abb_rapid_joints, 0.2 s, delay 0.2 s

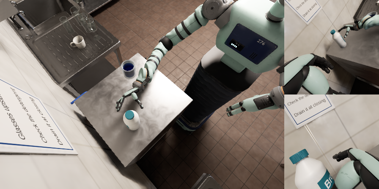R joints 33 30 -20 83 20 -22 109, 658 -185 1198, 60 78 -16, 80 -59 10, 81, tips 14 -20 98, 18 94 102, 3 98 100. L joints 118 78 -87 120 -96 73 -156, 394 137 1375, -10 -5 -99, -90 44 7, 60, tips 13 -3 104, 18 -76 105, 3 -76 105. Torso joints 440. Camera 738 35 1891, -23 -31 -92, -73 68 -4
T_ROB_R: MoveAbsJ [33.2,30.3,-19.9,82.6,20.2,-21.8,109.5], vmax, fine, tool0;
T_ROB_R: g_MoveTo 80.6;
T_ROB_R: Set_thumb [14.0,-20.5,97.8];
T_ROB_R: Set_index [17.7,94.3,102.0];
T_ROB_R: Set_middle [3.2,98.0,100.5];
T_ROB_L: MoveAbsJ [117.6,77.9,-87.3,120.0,-96.0,73.4,-155.5], vmax, fine, tool0;
T_ROB_L: g_MoveTo 60.2;
T_ROB_L: Set_thumb [12.5,-2.8,104.2];
T_ROB_L: Set_index [17.7,-75.7,105.3];
T_ROB_L: Set_middle [3.1,-75.5,104.8];
Set_torso [439.9];

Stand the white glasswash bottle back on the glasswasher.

T_ROB_R: MoveAbsJ [28.7,40.4,-18.9,92.9,27.2,-24.7,112.4], vmax, fine, tool0;
T_ROB_R: Set_thumb [12.4,-18.9,99.1];
T_ROB_R: Set_index [17.9,97.9,99.4];
T_ROB_R: Set_middle [3.2,98.1,100.4];
T_ROB_L: MoveAbsJ [117.5,77.8,-87.4,119.9,-96.0,73.3,-155.6], vmax, fine, tool0;
T_ROB_L: g_MoveTo 60.9;
T_ROB_L: Set_thumb [12.8,-2.5,104.1];
T_ROB_L: Set_index [17.6,-75.8,105.3];
T_ROB_L: Set_middle [3.1,-75.7,104.9];
